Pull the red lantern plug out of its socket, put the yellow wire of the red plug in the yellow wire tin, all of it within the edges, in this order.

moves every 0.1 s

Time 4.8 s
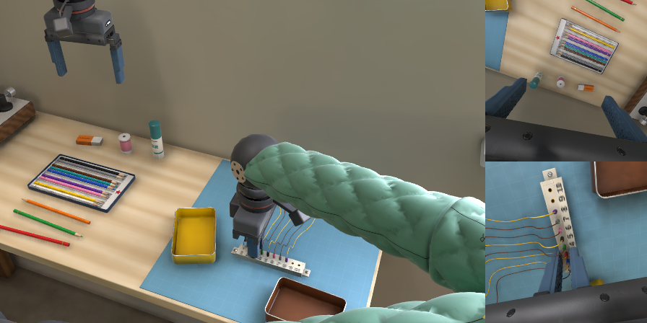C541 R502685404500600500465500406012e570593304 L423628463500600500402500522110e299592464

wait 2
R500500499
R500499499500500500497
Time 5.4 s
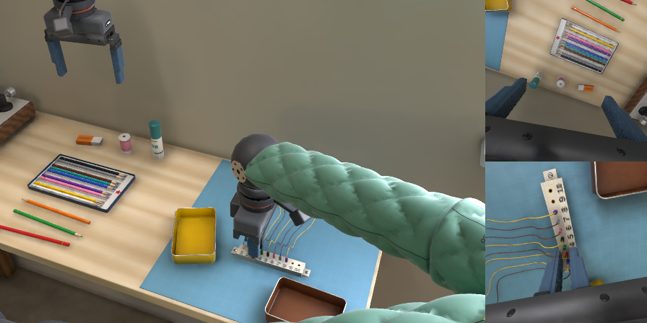C541 R503685404500600500465500406009e570594304 L423628463500600500402500522110e299592464

R500501499500500500497
hold
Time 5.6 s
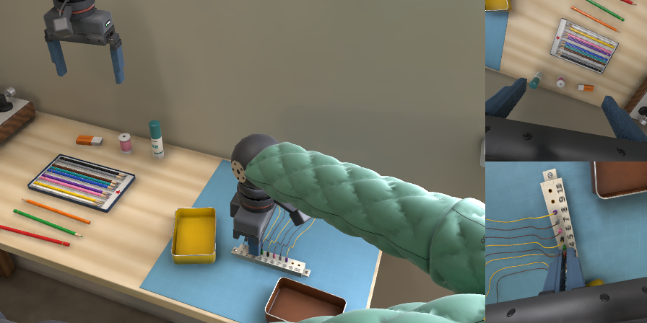C541 R503685404499600500465500406004e570594304 L423628463500600500402500522110e299592464

hold
R499500500
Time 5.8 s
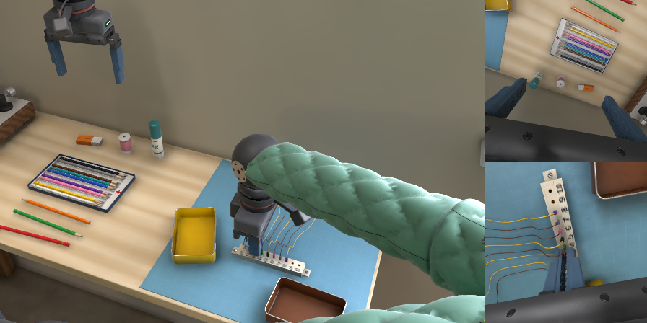C541 R503685404499600500465500406004e570594304 L423628463500600500402500522110e299592464

R499498500
R499495500
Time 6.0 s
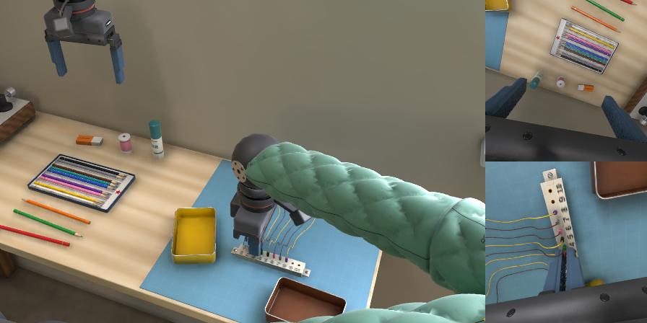C541 R503685404499600500465499406004e570594304 L423628463500600500402500522110e299592464

R500491499
R500488499
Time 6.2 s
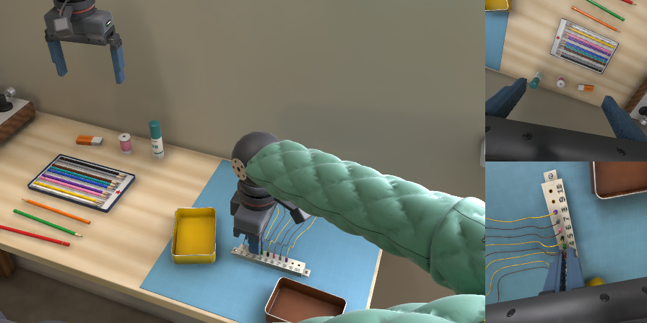C541 R503683404499600500465499406004e570593303 L423628463500600500402500522110e299592464

R499485500
R499484499
